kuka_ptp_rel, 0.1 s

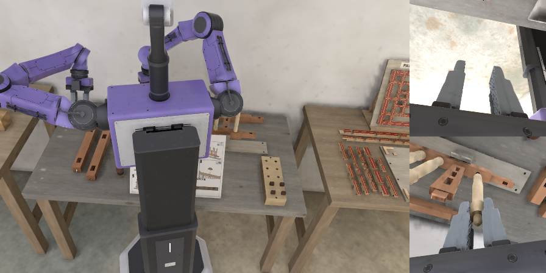R joints 138 -4 39 100 -16 -56 54, 447 1 312, 1 0 -100, -26 96 0, 17. L joints 133 72 51 128 67 138 -14, 300 298 383, -46 12 -88, -26 -97 0, 34. Torso joints 832. Base. Camera -830 92 1276, 69 -20 -69, -22 -97 7

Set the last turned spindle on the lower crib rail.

R: PTP_REL {A1 -0.37, A2 -0.28, A3 -0.23, A4 -0.04, A5 -0.26, A6 0.56, A7 -0.09}
R: GRIP(0.1)
